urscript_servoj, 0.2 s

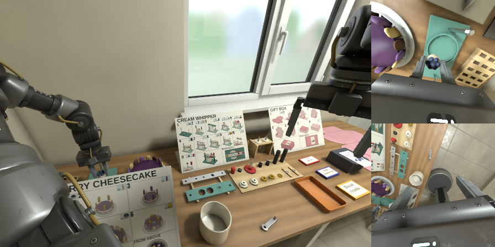R joints 151 -13 -144 73 -28 74 -170, 527 1 1168, 0 0 -100, 0 -100 0, 110. L joints 8 124 -49 117 -42 14 -15, 237 632 866, 0 0 -100, -85 52 0, 35. Torso joints 634. Base. Camera 120 59 1357, 67 57 -47, 64 -77 0
servoj([2.6271, -0.2293, -2.5110, 1.2726, -0.4964, 1.2914, -2.9671]) # right
rq_move(0) # right
servoj([0.1452, 2.1558, -0.8560, 2.0484, -0.7360, 0.2472, -0.2660]) # left
rq_move(173) # left
set_torso([0.634])
set_base([0.000, 0.000, 0.0000])

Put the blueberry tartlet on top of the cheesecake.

servoj([2.6267, -0.2283, -2.5110, 1.2727, -0.4963, 1.2918, -2.9674]) # right
servoj([-0.0178, 2.0966, -0.5696, 2.0272, -0.8365, 0.2399, -0.1374]) # left
rq_move(177) # left
set_base([0.000, 0.000, 0.0001])
